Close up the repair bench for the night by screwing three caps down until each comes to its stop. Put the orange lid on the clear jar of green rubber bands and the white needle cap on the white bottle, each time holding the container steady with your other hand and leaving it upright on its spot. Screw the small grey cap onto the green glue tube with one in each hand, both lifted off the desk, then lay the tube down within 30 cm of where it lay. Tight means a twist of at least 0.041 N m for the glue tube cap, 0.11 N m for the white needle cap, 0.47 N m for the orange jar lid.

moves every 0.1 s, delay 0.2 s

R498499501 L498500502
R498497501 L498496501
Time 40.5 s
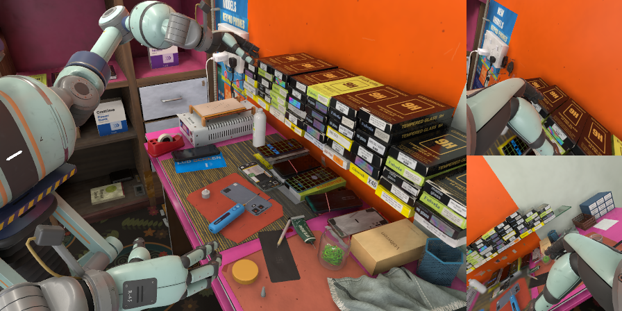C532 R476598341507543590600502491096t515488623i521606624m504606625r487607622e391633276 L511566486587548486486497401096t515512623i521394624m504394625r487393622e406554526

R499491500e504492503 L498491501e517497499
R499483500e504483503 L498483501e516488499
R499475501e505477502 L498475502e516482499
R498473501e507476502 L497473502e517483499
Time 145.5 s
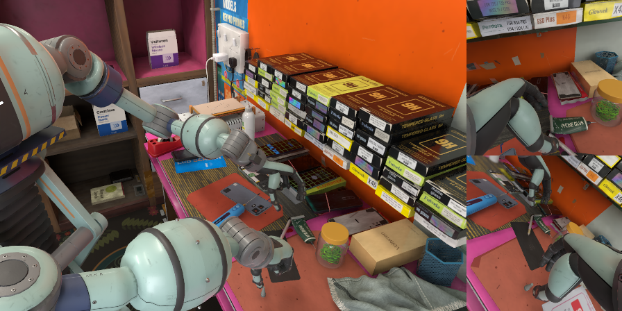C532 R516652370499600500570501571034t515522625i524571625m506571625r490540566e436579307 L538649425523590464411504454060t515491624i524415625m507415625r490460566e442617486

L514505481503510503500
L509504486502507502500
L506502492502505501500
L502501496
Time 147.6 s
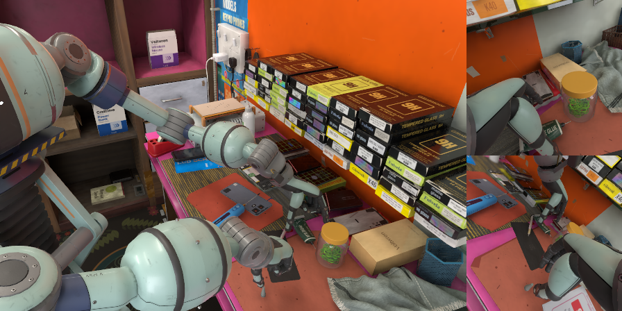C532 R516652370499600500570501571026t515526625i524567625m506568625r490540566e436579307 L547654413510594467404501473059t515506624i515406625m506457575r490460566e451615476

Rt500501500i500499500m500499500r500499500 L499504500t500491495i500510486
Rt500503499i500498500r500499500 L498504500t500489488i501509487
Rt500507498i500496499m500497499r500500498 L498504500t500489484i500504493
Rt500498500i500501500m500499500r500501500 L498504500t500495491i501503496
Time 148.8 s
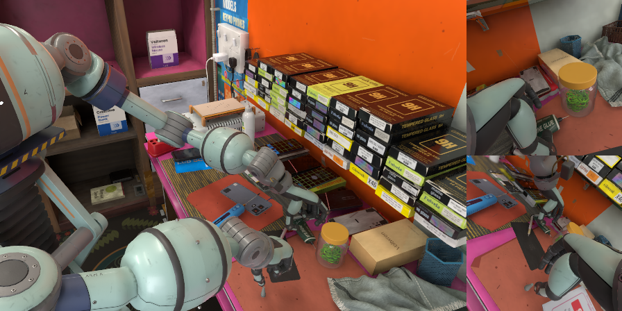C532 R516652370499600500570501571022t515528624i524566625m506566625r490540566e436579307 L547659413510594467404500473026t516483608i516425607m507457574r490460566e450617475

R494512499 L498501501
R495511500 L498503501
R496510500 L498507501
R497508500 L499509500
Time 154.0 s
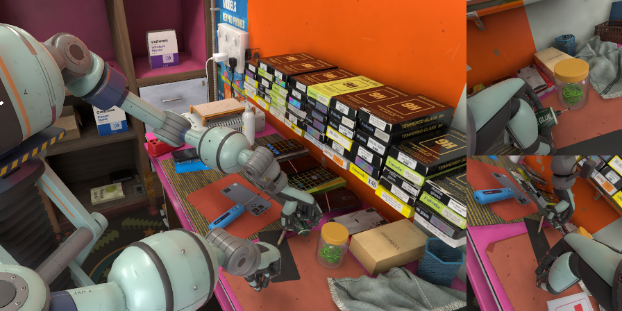C532 R512654369513599494556497583000t515537624i524553625m506551625r490541562e433581301 L541656411506594466402500482019t517478607i517431608m506457570r490459562e449616479

R485483501493485491500e500489493 L487484488495515505500
R485484501493485491500 L488488487495516505500
R486484501494485490500 L489489488495516504500
R485484501494485490500 L488489488496515504500
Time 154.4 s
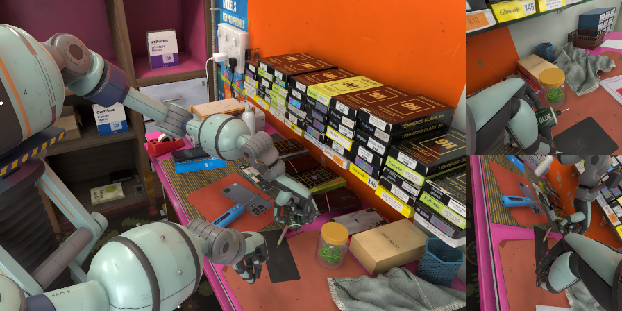C532 R507648369530595489537499593000t515537625i524553625m506551625r490541562e431575295 L535649406492592461400493504019t517478607i517431608m506457570r490459562e451612482

R485484500494485491500 L487489487496515505500
R485484500493485490500 L488489487496516505500
R486484500493486490500 L488490487495516505500
R485485501494485491500 L488490487495515504500
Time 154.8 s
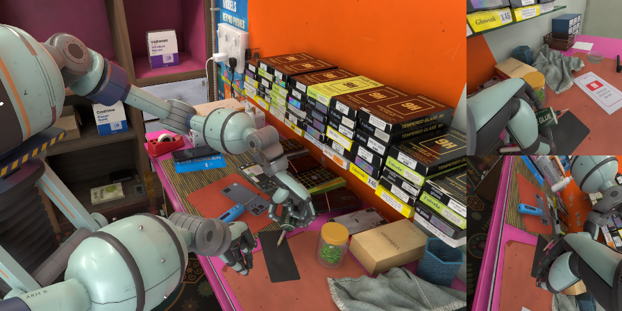C532 R503641369546588489515504599000t515537625i524553625m506551625r490541562e429571290 L530645400477589460405488527019t517478607i517431608m506457570r490459562e454610482

R485485500494485491500 L488490487496515504500
R485485501494485490500 L488490486496516505500
R486484500493485490500 L488490486496516505500
R486485500493485490500 L488490487495515504500
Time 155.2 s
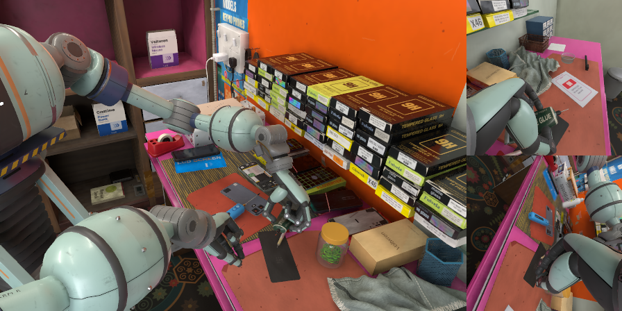C532 R498634369560580494495512599000t515537625i524553625m506551625r490541562e427566285 L525641394462584461414484549019t517478607i517431608m506457570r490459562e457608478

R486485500494485490500 L488490487495515504500
R485486500494485491500e498481496 L488490487496515505500
R485485500493485491500 L487489486496515505500e517491472
R486485500493486490500 L487490486496515505500
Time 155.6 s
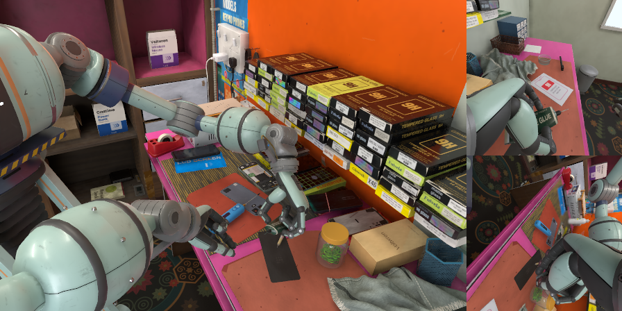C532 R494627368572569502476523594000t515537625i524553625m506551625r490541562e424559282 L520637388449579466429483568019t517478607i517431608m506457570r490459562e461607472

R486485501494485490500 L488490486496515504500
R485486500494485491500 L487490486496516504500
R486485499493485491500 L487489486496516504500
R486486501493485490500 L487490486496515504500
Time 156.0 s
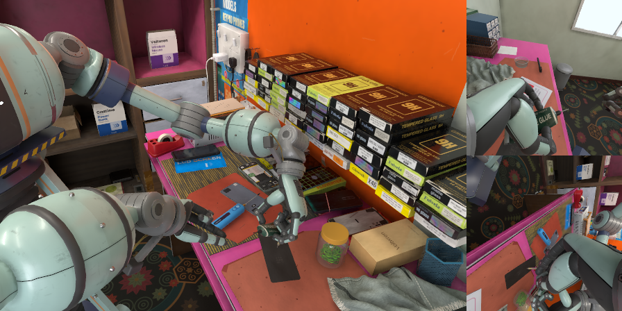C532 R490620368580559512461536585000t515537625i524553625m506551625r490541562e422552279 L515633382437573475447483583019t517478607i517431608m506457570r490459562e466605464

R488488502494486491500 L488491487496514504500
R493491502494488492500e501491503 L489491489497512504500
R502497504493491494500e508495510 L490492491497510503500
R509503506493493496500e514499516 L492494493498508502500
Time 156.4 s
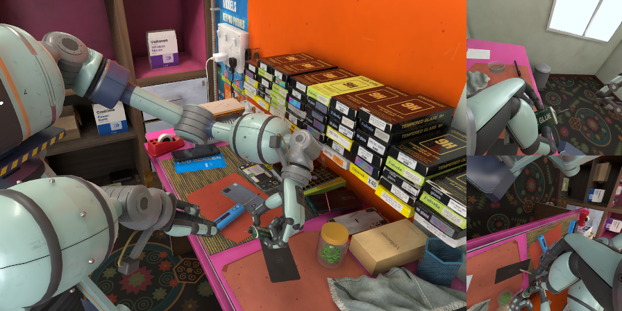C532 R487615368584549524451549572000t515537625i524553625m506551625r490541562e420545278 L510629377428568485467485593019t517478607i517431608m506457570r490459562e469602454

R512506506494495498500e515502517 L493495495498506502500
R510506505495497499500 L495496497499504502500
R504504504497499499500
L497498499500501500500
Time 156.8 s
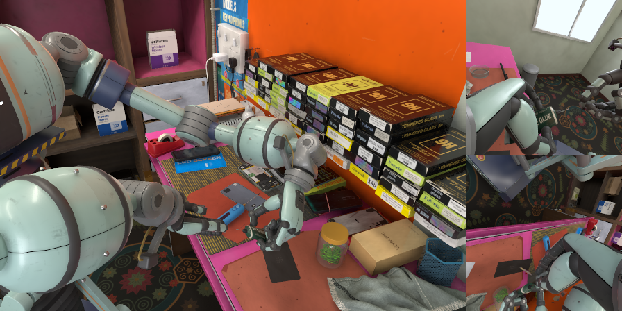C532 R492617370584548527447557563000t515537625i524553625m506551625r490541562e424543283 L508627375425565490476487596019t517478607i517431608m506457570r490459562e471601449

hold
hold
R500500502499500501500
R503499502499500502500
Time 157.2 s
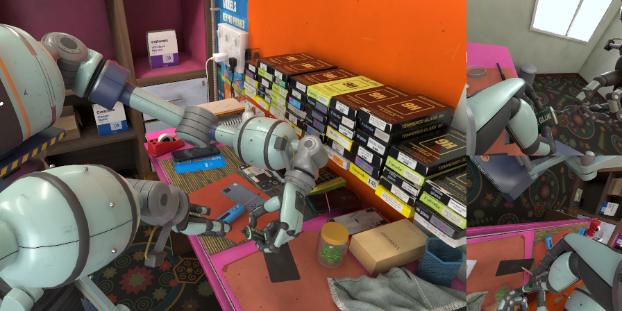C532 R493617370584548526448558562000t515537625i524553625m506551625r490541562e424543283 L508627374425565491477487597019t517478607i517431608m506457570r490459562e471600448

R505499502500500502500
R504499501500500502500
hold
R498499502
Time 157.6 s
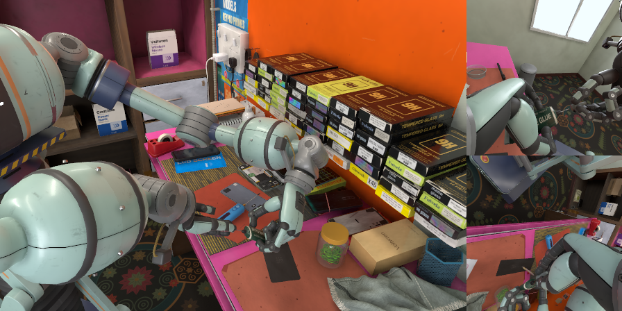C532 R495617370582550526445556562000t515537625i524553625m506551625r490541562e425544285 L508627374425565491477487597019t517478607i517431608m506457570r490459562e471600448

R497499502500500500500
hold
R498500501
hold
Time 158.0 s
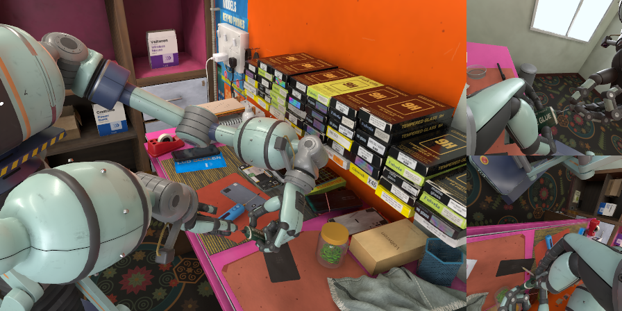C532 R495616371582551527445556562000t515537625i524553625m506551625r490541562e426544285 L508627374425565491477487597019t517478607i517431608m506457570r490459562e471600448

R499500502
R500501502
R500502502
R500502502
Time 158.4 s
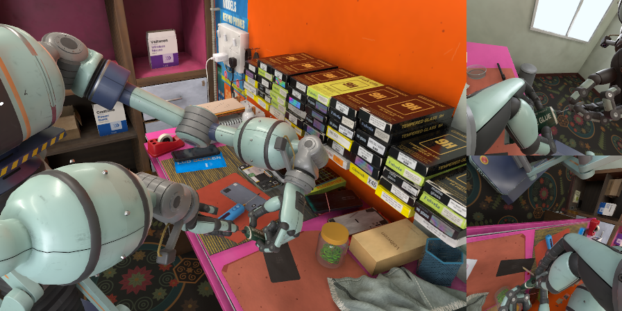C532 R496617371582551527445556562000t515537625i524553625m506551625r490541562e426544285 L508627374425565491477487597019t517478607i517431608m506457570r490459562e471600448

R500501502500500500500
R501501502
R501501502
R500501502
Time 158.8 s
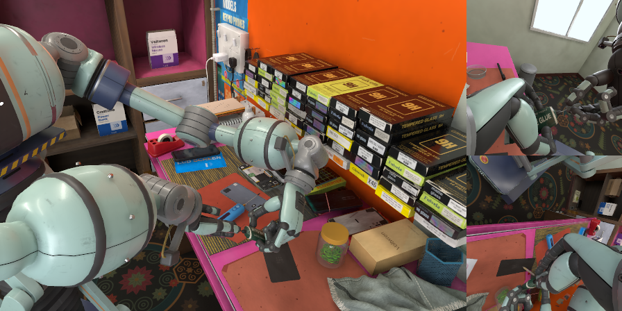C532 R497618371582551527445556562000t515537625i524553625m506551625r490541562e427546286 L508627374425565491477487597019t517478607i517431608m506457570r490459562e471600448

R499500502
R499500502
R499500502
hold
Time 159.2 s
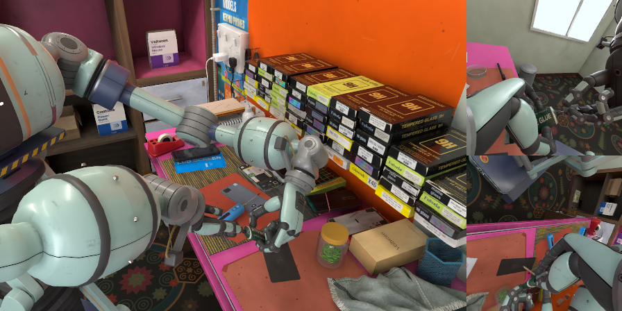C532 R498618371582551527445556562000t515537625i524553625m506551625r490541562e427546286 L508627374425565491477487597019t517478607i517431608m506457570r490459562e471600448

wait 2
R499500501
R500501501
R500501502
R499501502
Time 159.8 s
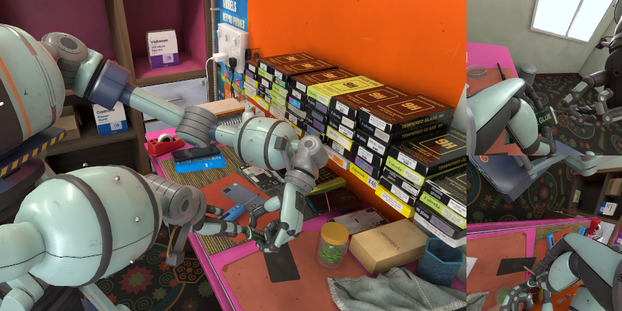C532 R499619371582551527445556562000t515537625i524553625m506551625r490541562e427547287 L508627374425565491477487597019t517478607i517431608m506457570r490459562e471600448

R499501502
R500500502e504509504
hold
R498499501
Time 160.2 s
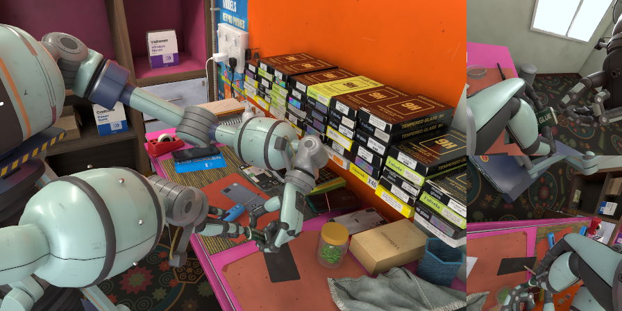C532 R499619372582551527445556562000t515537625i524553625m506551625r490541562e428547287 L508627374425565491477487597019t517478607i517431608m506457570r490459562e471600448

hold
L497499501
hold
R499500501
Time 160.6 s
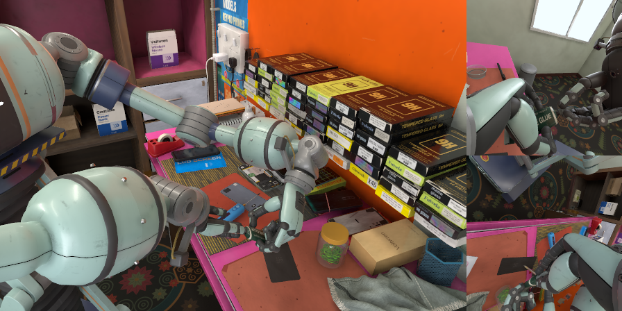C532 R500619372582551527445556562000t515537625i524553625m506551625r490541562e428547287 L508627374425565491477487596019t517478607i517431608m506457570r490459562e471600448

R500500502
hold
hold
hold
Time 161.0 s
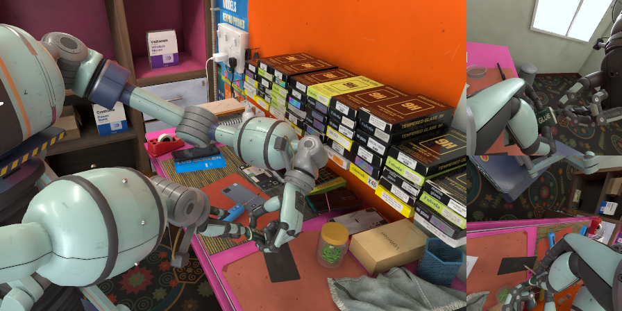C532 R500620372582551527445556562000t515537625i524553625m506551625r490541562e428547288 L508627374425565491477487596019t517478607i517431608m506457570r490459562e471600448

hold
hold
R497499502
hold
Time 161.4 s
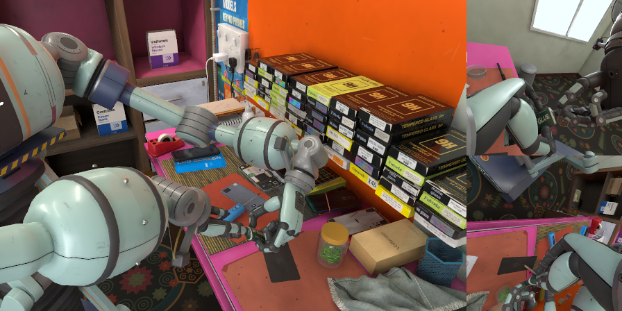C532 R500620372582551527445556562000t515537625i524553625m506551625r490541562e428547288 L508627374425565491477487597019t517478607i517431608m506457570r490459562e471600449

hold
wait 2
R498499501
hold
hold
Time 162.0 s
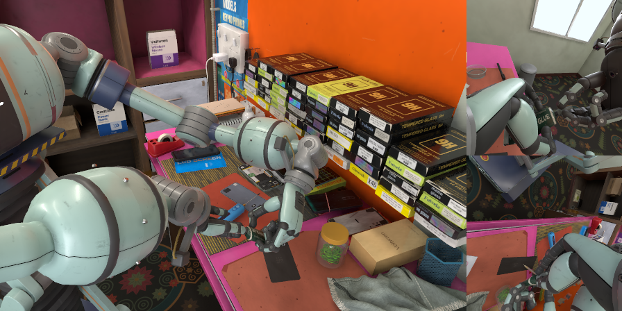C532 R500620372582551527445556562000t515537625i524553625m506551625r490541562e428547288 L508627374425565491477487597019t517478607i517431608m506457570r490459562e471600449

R498500501
R499501501
hold
Lt500498499i500503499m500500501r500500501
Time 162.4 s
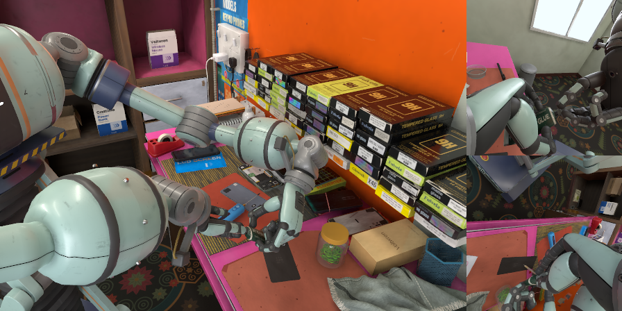C532 R500620372582551527445556562000t515537625i524553625m506551625r490541562e428547288 L508627374425565491477487597018t517478607i517431608m506457570r490459562e471600449

hold
hold
Rt502507498i499496499
R497499501501501500500t502510496i498495498m500498499r500501498
R497499501507504502500r500500497
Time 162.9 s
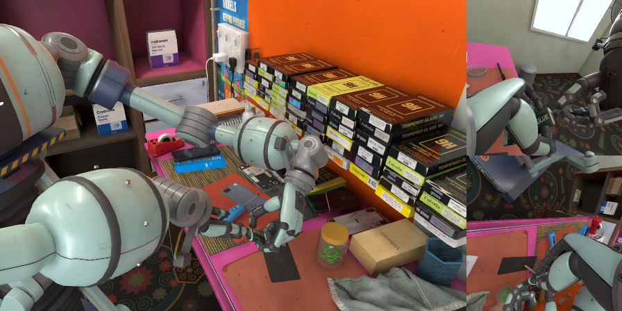C532 R501620372582551527445556562000t515537625i524553625m506551625r490541562e428547288 L508627374425565491477487597018t517477607i517431608m506457570r490459562e471600449

R497499502514509504500t502510497i498493498m500496499r500500497
R497499501519512506500r500501497
R497498502523514507500r500501498
R497499503527517509500r500501498e487541485
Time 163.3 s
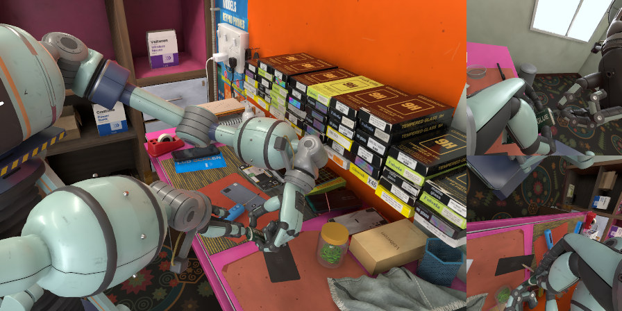C532 R500620372582551527448544573000t515538624i524553626m507550625r490541559e426553284 L508627374425565491477487597018t517477607i517431608m506457570r490459563e471600449

R497498503530519509500t502509497m499498499r500501498
R497498504531519509500t502507498i499495498m499499499r500501499
R496497504531519509500
R496497504529518509500t502508497i498494498
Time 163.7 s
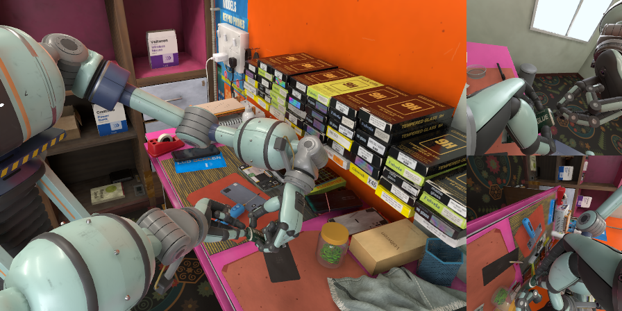C532 R501620372581551527466504594000t515538624i524552626m506549625r490542556e420565278 L508627374425565491477487597018t516477607i517431608m506457570r490459563e471601449

R496496505526516507500t502507498i498495498e483551499
R496496505522513506500t501506498i499496499m500498499r500500501e483551502
R496497505518511505500e486543504
R496497504511506503500e492530505
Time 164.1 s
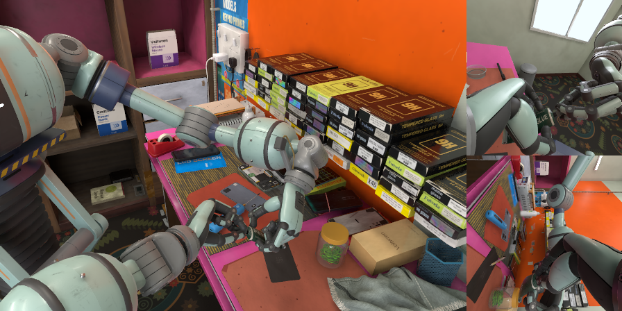C532 R501620372582551527493463593000t515539624i523551625m506550625r490543556e415578275 L508627374425565491477487597018t516477607i517431608m506457570r490459563e471600449

Re496520505
hold
hold
L498498501
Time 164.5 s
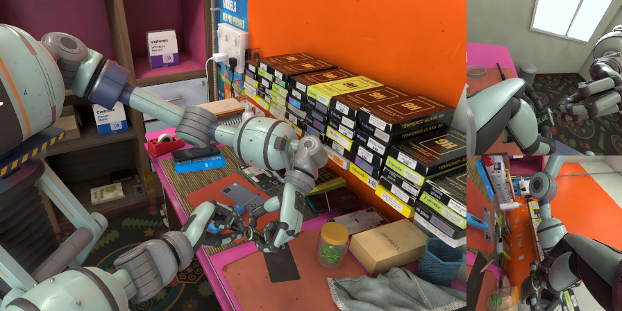C532 R501620372582551527501451587000t515539624i524550625m506549625r490543557e413583275 L508627374425565491477487597018t516477607i517431608m506457570r490459563e471600449

L498498502m500500499r500500499
Lt501498499
hold
Lt500498499m500500499
